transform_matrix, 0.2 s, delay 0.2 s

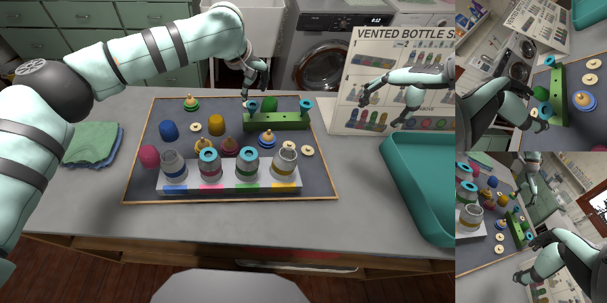R 470 -284 215, 0 0 -100, 82 57 0, 56, tips 13 5 104, 17 74 105, 3 74 106. L 600 -38 156, -1 1 -100, -72 69 1, 54, tips 13 -6 105, 18 -73 105, 3 -73 105. Base. Head 3 45. Camera 155 3 492, 59 4 -81, 6 -100 -1
right matrix: -0.571 0.821 -0.001 0.470 0.821 0.571 0.000 -0.284 0.001 -0.001 -1.000 0.215; gripper: 0.056; thumb: 0.013 0.005 0.104; index: 0.017 0.074 0.105; middle: 0.003 0.074 0.106
left matrix: -0.690 -0.724 -0.011 0.600 -0.724 0.690 0.008 -0.038 0.001 0.013 -1.000 0.156; gripper: 0.054; thumb: 0.013 -0.006 0.105; index: 0.018 -0.073 0.105; middle: 0.003 -0.073 0.105
base: 0.000 0.000 0.000
head: 0.060 0.785

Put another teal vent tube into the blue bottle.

right index: 0.018 0.073 0.106; middle: 0.003 0.073 0.106
left matrix: -0.644 -0.765 -0.003 0.608 -0.765 0.644 0.002 -0.041 0.000 0.004 -1.000 0.147; thumb: 0.012 -0.006 0.105
